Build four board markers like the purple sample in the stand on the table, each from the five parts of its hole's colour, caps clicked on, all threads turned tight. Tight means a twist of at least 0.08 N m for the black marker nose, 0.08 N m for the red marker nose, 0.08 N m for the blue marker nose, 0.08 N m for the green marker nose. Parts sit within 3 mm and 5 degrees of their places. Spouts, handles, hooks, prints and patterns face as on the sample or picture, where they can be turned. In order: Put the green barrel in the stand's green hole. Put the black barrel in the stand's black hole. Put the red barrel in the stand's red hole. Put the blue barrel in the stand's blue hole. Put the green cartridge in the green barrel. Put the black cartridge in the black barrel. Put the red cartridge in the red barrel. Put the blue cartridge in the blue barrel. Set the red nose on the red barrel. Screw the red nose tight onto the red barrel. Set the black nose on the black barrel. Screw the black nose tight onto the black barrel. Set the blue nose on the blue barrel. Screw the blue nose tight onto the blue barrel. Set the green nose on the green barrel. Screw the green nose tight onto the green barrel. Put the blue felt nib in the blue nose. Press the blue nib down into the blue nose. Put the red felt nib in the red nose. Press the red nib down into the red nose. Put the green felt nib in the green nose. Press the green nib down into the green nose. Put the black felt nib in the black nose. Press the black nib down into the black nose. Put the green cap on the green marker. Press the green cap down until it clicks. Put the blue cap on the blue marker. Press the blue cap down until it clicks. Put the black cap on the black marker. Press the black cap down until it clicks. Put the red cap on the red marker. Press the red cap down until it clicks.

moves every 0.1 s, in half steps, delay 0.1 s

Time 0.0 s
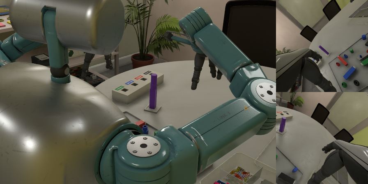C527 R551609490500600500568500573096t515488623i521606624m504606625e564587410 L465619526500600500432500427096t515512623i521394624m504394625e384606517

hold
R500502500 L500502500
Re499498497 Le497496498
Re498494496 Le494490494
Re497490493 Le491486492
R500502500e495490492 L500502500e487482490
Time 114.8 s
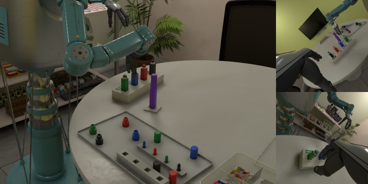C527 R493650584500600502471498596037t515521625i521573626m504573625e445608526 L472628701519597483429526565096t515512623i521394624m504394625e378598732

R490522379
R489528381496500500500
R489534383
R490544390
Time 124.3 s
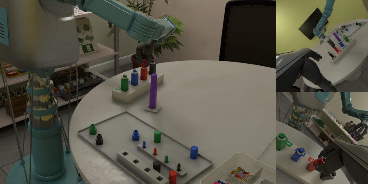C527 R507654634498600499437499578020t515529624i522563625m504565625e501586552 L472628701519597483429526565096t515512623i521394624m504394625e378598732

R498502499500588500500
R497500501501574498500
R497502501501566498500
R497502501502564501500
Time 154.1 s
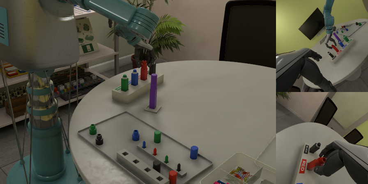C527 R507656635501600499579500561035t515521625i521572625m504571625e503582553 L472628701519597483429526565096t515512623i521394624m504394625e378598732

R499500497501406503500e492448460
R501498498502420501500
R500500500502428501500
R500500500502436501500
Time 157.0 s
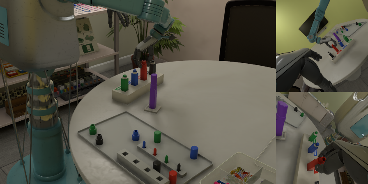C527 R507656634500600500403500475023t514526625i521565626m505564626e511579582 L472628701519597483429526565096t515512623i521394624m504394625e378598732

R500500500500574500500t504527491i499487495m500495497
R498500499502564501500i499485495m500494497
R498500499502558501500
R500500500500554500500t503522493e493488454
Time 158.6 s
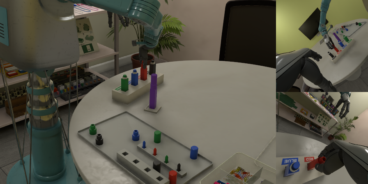C527 R507656634501600499490501599020t516530624i521565626m504564625e503571549 L472628701519597483429526565096t515512623i521394624m504394625e378598732

R500500500500554500500
R502500501500556500500
R502500501500556500500
R502500501500556500500t501518495m501496499
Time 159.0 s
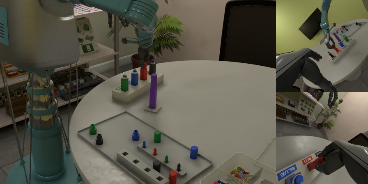C527 R507656634500600499529501596020t516530624i521565626m504564625e502574548 L472628701519597483429526565096t515512623i521394624m504394625e378598732

R502500501501554498500
R502500501501554498500
R502500501502556501500
R502500501502556501500t502517495
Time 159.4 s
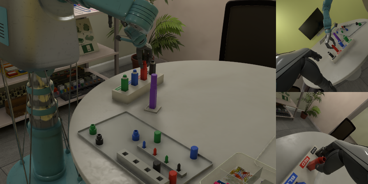C527 R507656635500600500564500577020t515530624i521565626m504564625e503578550 L472628701519597483429526565096t515512623i521394624m504394625e378598732

R499500502500554500500i499488496
R499500502498554499500t502516495
R500500500498554499500
R500500500500554500500
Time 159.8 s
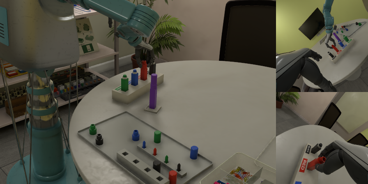C527 R507656635500600500589500545020t514530624i521565625m504564625e504585557 L472628701519597483429526565096t515512623i521394624m504394625e378598732

R500500500500554500500
R500500500500554500500
R500500500500554500500t505517495e506524548
R501500498498554499500
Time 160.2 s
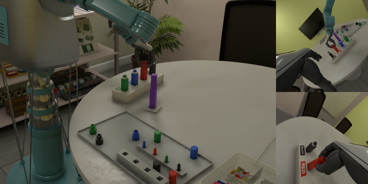C527 R507656635500600501600500507021t512530624i521565625m505565625e505591566 L472628701519597483429526565096t515512623i521394624m504394625e378598732

R501500498498554499500
R501500498500552500500t507518494
R501500498500540500500
R499500497500526500500
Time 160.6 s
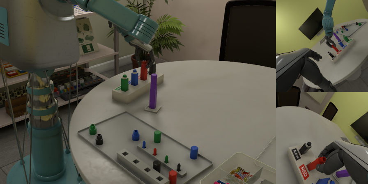C527 R507656635500600501595500470020t511530624i521565625m505565625e504597574 L472628701519597483429526565096t515512623i521394624m504394625e378598732

R499500497497520501500t509518494i499488496m500494497
R499500497497518501500
R500500500503494499500
R499500497503486499500
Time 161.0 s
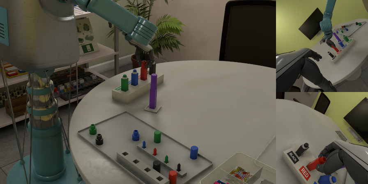C527 R507656635500600500591500458020t512530624i522564625m505566625e503598576 L472628701519597483429526565096t515512623i521394624m504394625e378598732

R499500497t510518494m500493498
hold
hold
Rt509520494i499487496
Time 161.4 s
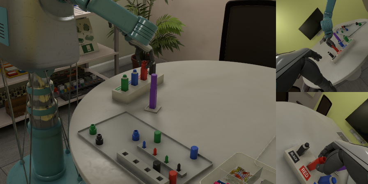C527 R507656635501600501593500463020t514530624i522564625m504565625e504598575 L472628701519597483429526565096t515512623i521394624m504394625e378598732

Rt504510497i499493498m500497499
Rt499500500i499500500m500500499
Rt500499500i500501500m500501500
Rt500499500i500502500m500502500
R500492500t501499500i500502500m500502500
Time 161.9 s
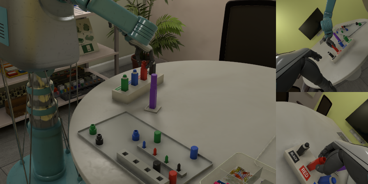C527 R507656635501600501593500463023t513528624i522566625m504567625e504598575 L472628701519597483429526565096t515512623i521394624m504394625e378598732

R500478500t501498500i500503500m500503500
R500460500t501493500i500506500m500505500
R500446500t501494500e512474503
R502434501e526448511
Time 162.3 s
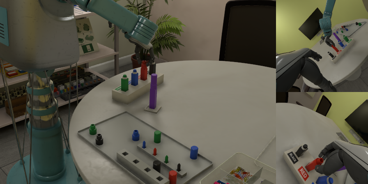C527 R507650635500600501593500463032t514524624i522571625m504571625e505595575 L472628701519597483429526565096t515512623i521394624m504394625e378598732

R501424503t501498500i499501500e535422516
R500418500e532410517
R500418500e525410513
R500430500e516428508
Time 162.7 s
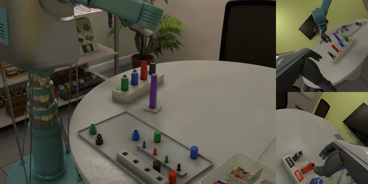C527 R507634635501600501593500463037t515521624i521573625m504572625e511577578 L472628701519597483429526565096t515512623i521394624m504394625e378598732

R500450500e509448505
R500470500e504470505
hold
hold
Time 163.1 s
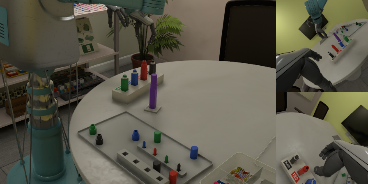C527 R507625635501600501593500463037t515521624i521573625m504573625e513570578 L472628701519597483429526565096t515512623i521394624m504394625e378598732

hold
hold
hold
R498502503499498502500
R492502505498494503500
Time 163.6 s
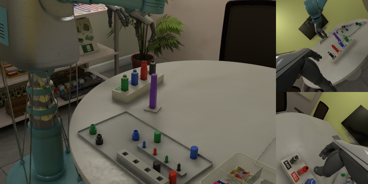C527 R507625635500600501593500463037t515521624i521573625m504573625e513570579 L472628701519597483429526565096t515512623i521394624m504394625e378598732

R486504508498490508500e498510503
R481504512497488512500e498516503
R474506515496484514500e498520508
R468508518497480517500e499524506
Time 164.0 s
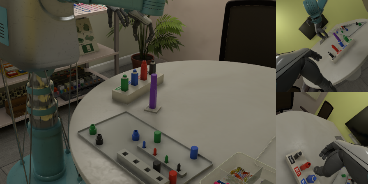C527 R502626638491600497596508474037t515521624i521573625m504573625e512573580 L472628701519597483429526565096t515512623i521394624m504394625e378598732

R464508520497476520500e496526510
R460508520496472521500e495530509
R454506521497470524500e493538507
R449506523499466528500e490540508
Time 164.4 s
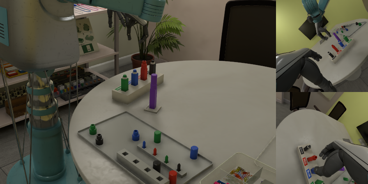C527 R493627642478597493597522491037t515521624i521573625m504573625e511579582 L472628701519597483429526565096t515512623i521394624m504394625e378598732

R447504522500464531500e489544507
R447502522502462532500e485548505
R446500519505458534500e480554502
R446496516507456535500e478554501
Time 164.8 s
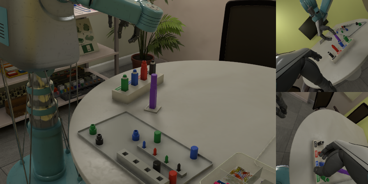C527 R481627646459590485588543519037t515521624i521573625m504573625e508589583 L472628701519597483429526565096t515512623i521394624m504394625e378598732

R448492513511456535500e473558498
R454490510516456535500e467562492
R460490504520458533500e463564487
R467488501524460533500e458564484
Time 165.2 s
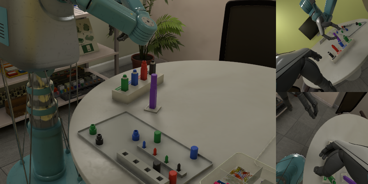C527 R471625648443579478564559549037t515521624i521573625m504573625e502602582 L472628701519597483429526565096t515512623i521394624m504394625e378598732

R474488496528460531500e452562478
R483490490532464529500e447560472
R492492483535468526500e440558468
R501496475538472523500e436556463
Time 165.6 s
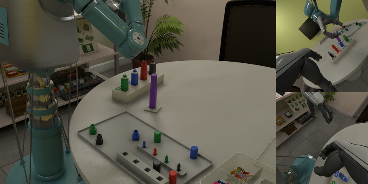C527 R466622646433571479534555576037t515521624i521573625m504573625e490615577 L472628701519597483429526565096t515512623i521394624m504394625e378598732

R510502469541478518500e430550457
R517508461541484513500e426544452
R521512450541488509500e423538450
R525518440540492503500e420530447
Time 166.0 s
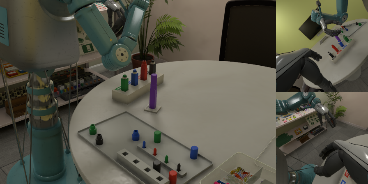C527 R469623638427568491518531593037t515521624i521573625m504573625e474625567 L472628701519597483429526565096t515512623i521394624m504394625e378598732

R527524432537498497500e420520444
R528526423531504491500e418512443
R527528413527506486500e415504443
R523528404525508482500
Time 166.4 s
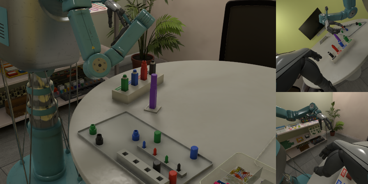C527 R475629622431572510521506598037t515521624i521573625m504573625e456628554 L472628701519597483429526565096t515512623i521394624m504394625e378598732

R520526398519510476500
R516524393512510472500
R511520390506510471500e425472447
R506514387502508471500e427464446
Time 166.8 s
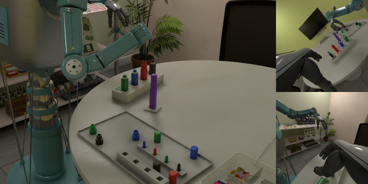C527 R479634600447581524529490595037t515521624i521573625m504573625e438624543 L472628701519597483429526565096t515512623i521394624m504394625e378598732

R502506386498506468500e431458451
R497498390494506468500e434456458
R496492395488504469500e440456464
R493488400485502470500e446454469
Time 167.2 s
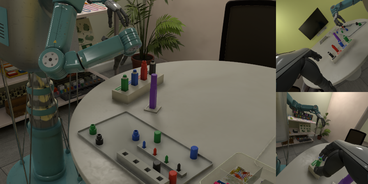C527 R479635576469592523531487594037t515521624i521573625m504573625e423615534 L472628701519597483429526565096t515512623i521394624m504394625e378598732

R492484406486502473500e451454473
R489480414484500476500e455458477
R489476425483498478500e463458480
R490474435484498481500e465460484
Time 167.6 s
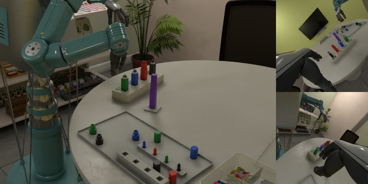C527 R478631557487598512529492595037t515521624i521573625m504573625e413606529 L472628701519597483429526565096t515512623i521394624m504394625e378598732

R492476444486498484500e473464486
R493478454488498485500e477470491
R494482464488498488500e483478494
R494486475491498492500e486484496
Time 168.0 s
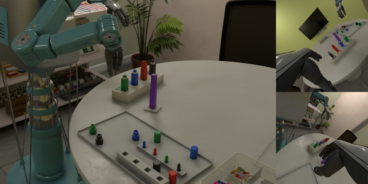C527 R477626546498600503527498596037t515521624i521573625m504573625e408599527 L472628701519597483429526565096t515512623i521394624m504394625e378598732

R496492484e493488496
R498496492498498499500
hold
hold
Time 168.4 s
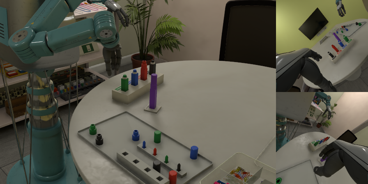C527 R476625544500600500526500597037t515521624i521573625m504573625e407598526 L472628701519597483429526565096t515512623i521394624m504394625e378598732

R500502500
R496508491500498500500
R491516476500494500500
R486530458500488500500
R482546442500482500500
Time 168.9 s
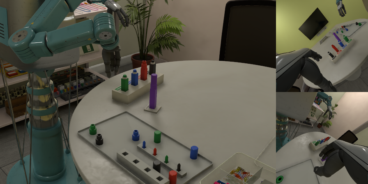C527 R475627540500600500523500597037t515521624i521573625m504573625e407598527 L472628701519597483429526565096t515512623i521394624m504394625e378598732

R476564429500474500500
R474576423498466499500
R477586427498462499500
R480594434497460501500
